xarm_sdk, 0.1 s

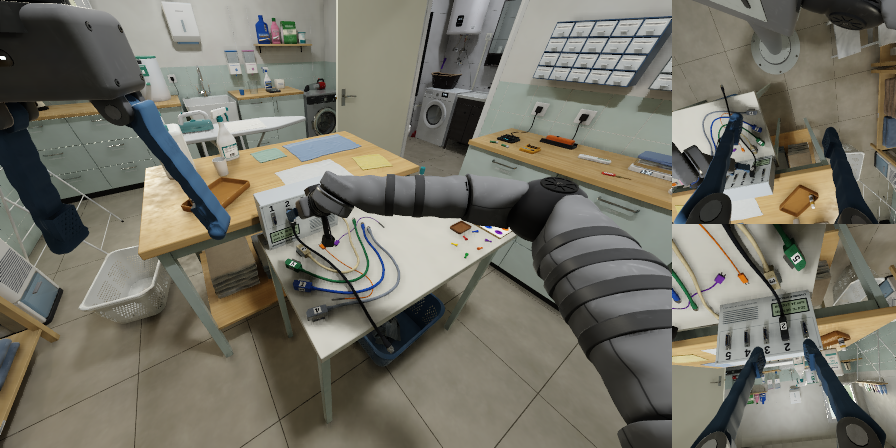R 662 101 226, 66 40 -63, -53 85 0, 60. L 282 190 473, 0 0 -100, -14 99 0, 124. Camera 106 0 619, 79 0 -62, 0 -100 0
right.set_servo_cartesian([662.1, 100.6, 226.5, -179.7, 50.6, -148.0])
right.set_gripper_position(414)
left.set_servo_cartesian([282.1, 190.4, 472.9, -179.9, 0.0, -171.7])
left.set_gripper_position(850)

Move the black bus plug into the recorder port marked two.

right.set_servo_cartesian([653.1, 95.6, 236.5, -180.0, 50.2, -148.2])
left.set_servo_cartesian([282.1, 190.4, 472.9, -180.0, 0.0, -171.7])
